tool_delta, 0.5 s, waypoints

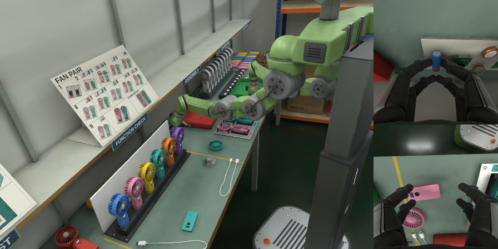R 348 861 1597, 1 100 1, -43 1 -90, 90, tips 19 -53 147, 18 54 146, -18 53 146, -18 -53 147. L -189 883 1402, -43 87 25, -51 0 -86, 13, tips 19 15 146, 18 -14 146, -18 -6 144, -18 7 144. Base. Camera 913, -5 51 86, 99 10 0

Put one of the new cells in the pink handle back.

R500500500499500500501t500499500i500500500m500500500r500500500 L497496481500499499487t500492497i500511495m500505498r500496498 B500500500
